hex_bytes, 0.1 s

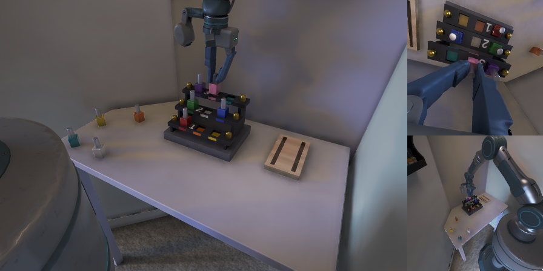R 26 289 692, -4 100 2, -87 -4 49, 14. Camera 475, -1 59 81, 100 1 0

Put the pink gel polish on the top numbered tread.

8017FD81F800800800E6D
